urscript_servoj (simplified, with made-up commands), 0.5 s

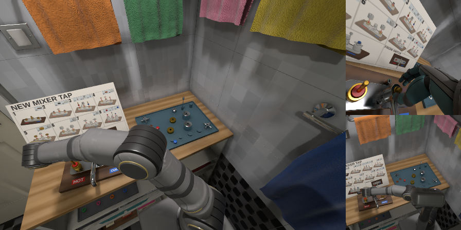R joints -41 30 14 83 -46 76 110, 437 296 103, 1 0 -100, 75 -66 1, 29, tips 14 21 104, 20 61 105, 4 64 108. Torso joints 467. Base. Camera 13 123 623, 65 -32 -69, -45 -90 0
servoj([-0.7150, 0.5234, 0.2385, 1.4534, -0.8000, 1.3326, 1.9129])
rq_move(163)
set_thumb([0.014, 0.021, 0.104])
set_index([0.020, 0.061, 0.105])
set_middle([0.004, 0.064, 0.108])
set_torso([0.467])
set_base([0.000, 0.000, 0.0000])

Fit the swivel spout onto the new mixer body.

servoj([-0.7134, 0.4893, 0.2426, 1.3953, -0.7792, 1.3982, 1.8507])
rq_move(158)
set_thumb([0.014, 0.018, 0.104])
set_middle([0.005, 0.061, 0.105])
set_base([0.000, 0.000, -0.0003])
